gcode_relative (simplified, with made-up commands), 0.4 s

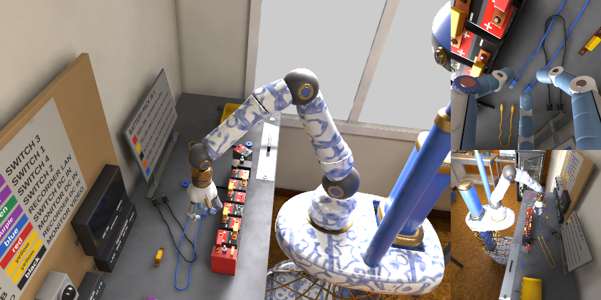R 474 91 161, 1 -1 -100, 100 0 1, 34, tips 0 -25 147, 21 12 146, -21 13 147. Base. Camera 304 771 1075, 11 -73 -67, -99 -16 2

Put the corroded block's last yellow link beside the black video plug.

G91 G1 X-54.3 Y-37.1 Z4.5 A0.2 B-0.1 C0.1 S33.6
